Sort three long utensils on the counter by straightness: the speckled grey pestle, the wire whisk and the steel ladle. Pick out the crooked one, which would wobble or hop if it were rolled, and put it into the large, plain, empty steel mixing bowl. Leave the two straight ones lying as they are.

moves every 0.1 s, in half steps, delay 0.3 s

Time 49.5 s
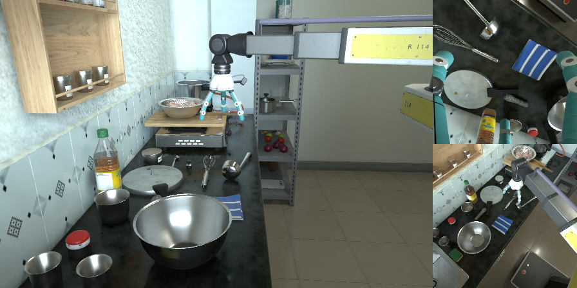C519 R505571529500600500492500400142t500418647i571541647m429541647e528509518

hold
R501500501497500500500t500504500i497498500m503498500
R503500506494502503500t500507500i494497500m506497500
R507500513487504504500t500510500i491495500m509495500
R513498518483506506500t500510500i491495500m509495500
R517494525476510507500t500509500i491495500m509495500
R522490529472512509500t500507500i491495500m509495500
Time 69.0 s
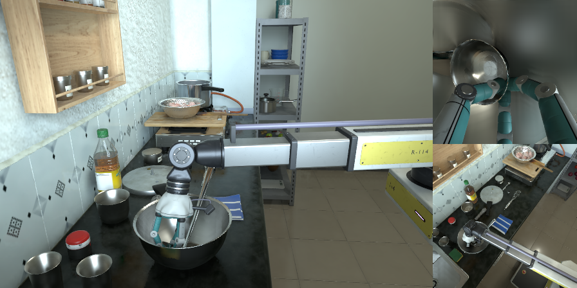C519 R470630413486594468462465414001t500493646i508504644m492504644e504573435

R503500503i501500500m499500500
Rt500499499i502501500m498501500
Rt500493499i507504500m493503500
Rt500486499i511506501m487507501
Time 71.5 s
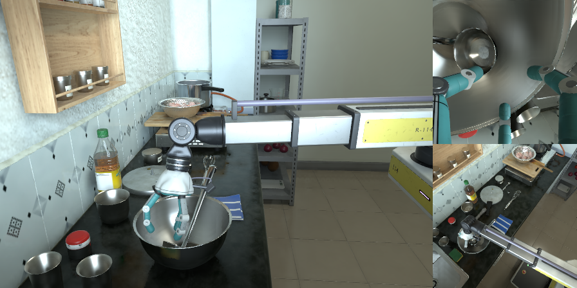C519 R471614413485593466463463415068t500458647i537521647m463521647e504558437

R500444500e501456501
R500446500e501456501
R500444500e501456501
R500446500e501456501
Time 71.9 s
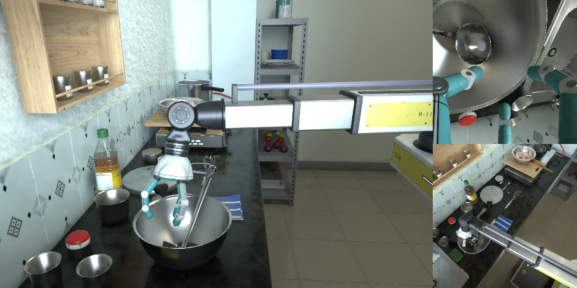C519 R471604413485593466463463415068t500458647i537521647m463521647e504548437

R500452500e499456499
R500464500e499462496
R500480500e499480499
hold
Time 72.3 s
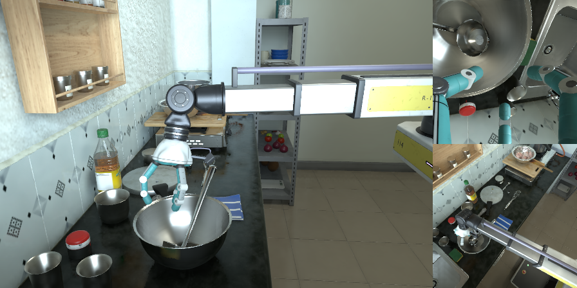C519 R471594413485593467463463415068t500458647i537521647m463521647e504538437

hold
hold
hold
hold
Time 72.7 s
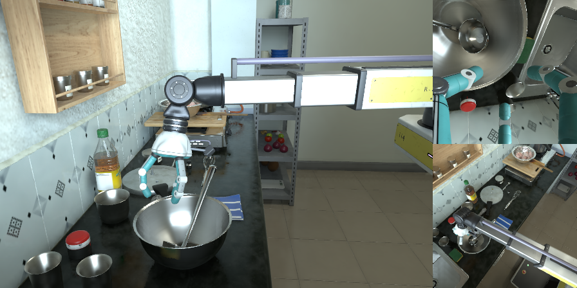C519 R471590413486594468462465414068t500458647i537521647m463521647e504533436

hold
hold
hold
hold
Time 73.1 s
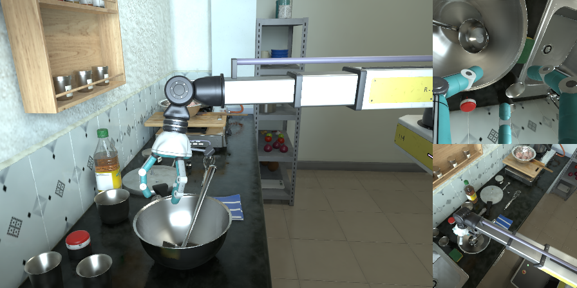C519 R471590413486594468463465414068t500458647i537521647m463521647e504533436

hold
hold
hold
hold
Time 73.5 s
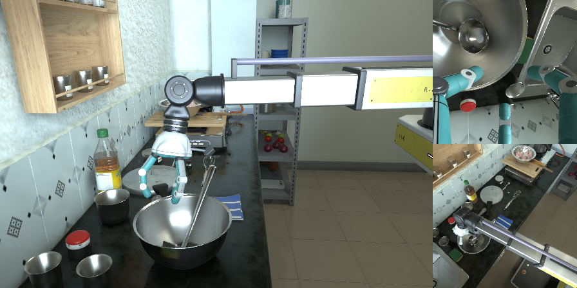C519 R471590413486594468462465414068t500458647i537521647m463521647e504533436

done
